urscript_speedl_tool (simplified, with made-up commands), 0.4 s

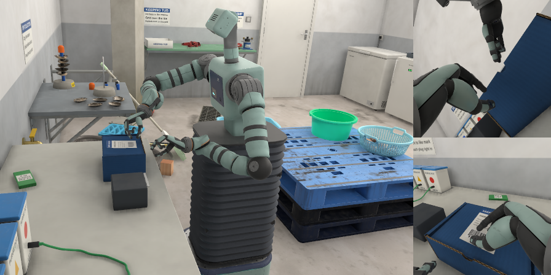R -255 534 1373, 21 70 -69, -95 -3 -32, 5, tips 13 27 104, 13 52 105, 6 37 62. L -168 581 1342, -74 48 -48, 48 87 14, 11, tips 12 -23 105, 12 -56 105, 6 -37 62. Base. Camera 668, 2 36 93, 100 -6 0

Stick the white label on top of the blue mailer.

right: speedl(in_tool([-0.007, 0.007, -0.063, -0.14, 0.02, 0.08]), a=5)
right: rq_move(207)
right: set_thumb([0.001, -0.022, 0.000])
right: set_index([0.000, 0.022, 0.000])
right: set_middle([0.000, 0.000, 0.000])
left: speedl(in_tool([-0.069, -0.020, 0.014, -0.12, 0.09, -0.12]), a=5)
left: rq_move(193)
left: set_thumb([0.000, 0.018, 0.000])
left: set_index([0.001, -0.020, 0.000])
left: set_middle([0.000, 0.000, 0.000])
set_base([0.000, 0.000, 0.000])
